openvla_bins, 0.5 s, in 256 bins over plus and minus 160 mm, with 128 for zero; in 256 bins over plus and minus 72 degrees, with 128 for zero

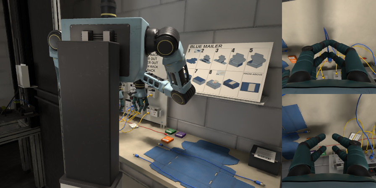R -4 94 1089, 1 97 25, -64 -19 75, 15, tips 19 -16 131, 19 15 131, -19 16 131, -19 -15 131. L -159 106 1140, -3 98 22, -67 -18 72, 0, tips 19 6 130, 19 -4 130, -19 -8 131, -19 6 130. Base. Camera 520, 2 -98 -21

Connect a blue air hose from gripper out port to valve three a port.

124 128 130 128 128 127 34 128 128 128 128 128 128 128 128 128 128 128 128 124 128 131 128 128 127 0 128 128 128 128 128 128 128 128 128 128 128 128 138 130 117
